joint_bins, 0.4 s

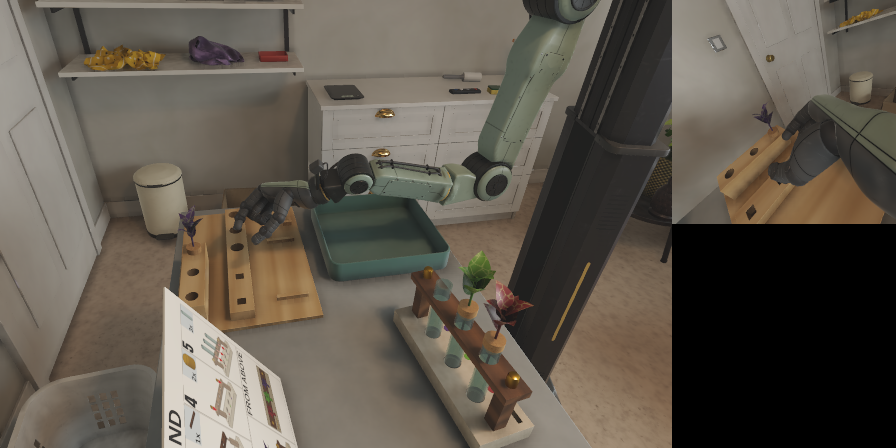R joints -22 5 100 -20 -45 90, 684 224 133, 54 62 -57, 75 -66 -1, 29, tips 19 23 149, 20 90 150, 8 52 89, -14 48 79. Torso joints 688. Base. Camera 459 975 671, 4 -83 -56, -100 -7 3

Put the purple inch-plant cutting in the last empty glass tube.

149 159 68 142 164 115 65 128 128 128 128 128 128 128 128 128 128 128 128 128 128 128 128
